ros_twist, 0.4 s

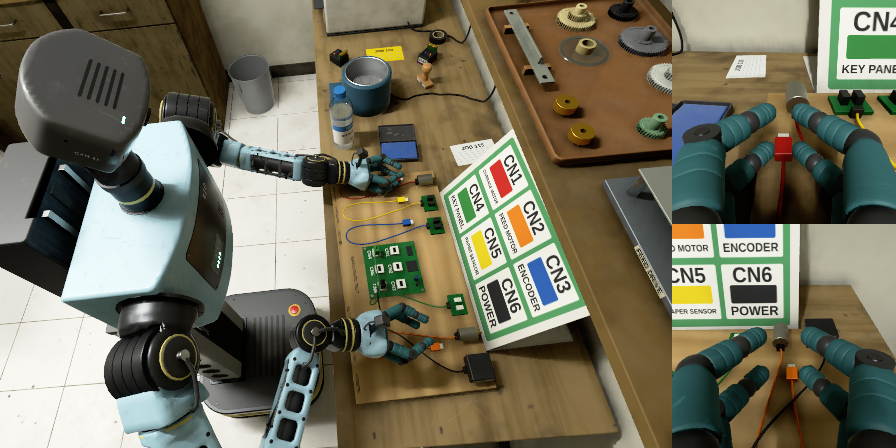R 480 -180 114, 94 1 -34, 1 -100 0, 26, tips 19 -21 131, 19 21 131, -19 21 131, -19 -21 131. L 515 263 42, 97 0 -25, -1 -100 0, 11, tips 19 14 131, 19 -14 131, -19 -15 131, -19 15 131. Base. Camera 349 -366 879, -1 51 -86, 99 -9 -7

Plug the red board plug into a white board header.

right_twist: {linear: {x: 0.000, y: 0.000, z: 0.000}, angular: {x: 0.00, y: 0.00, z: 0.00}}
right_gripper: {position: 0.026}
right_thumb: {thumb_x: 0.000, thumb_y: 0.000, thumb_z: 0.000}
right_index: {index_x: 0.000, index_y: 0.000, index_z: 0.000}
right_middle: {middle_x: 0.000, middle_y: 0.000, middle_z: 0.000}
right_ring: {ring_x: 0.000, ring_y: 0.000, ring_z: 0.000}
left_twist: {linear: {x: 0.000, y: 0.000, z: 0.017}, angular: {x: 0.00, y: 0.00, z: 0.00}}
left_gripper: {position: 0.000}
left_thumb: {thumb_x: 0.000, thumb_y: -0.005, thumb_z: 0.000}
left_index: {index_x: 0.000, index_y: 0.005, index_z: -0.001}
left_middle: {middle_x: 0.000, middle_y: 0.006, middle_z: 0.000}
left_ring: {ring_x: 0.000, ring_y: -0.005, ring_z: -0.001}
cmd_vel: {linear: {x: 0.000, y: 0.000}, angular: {z: 0.000}}
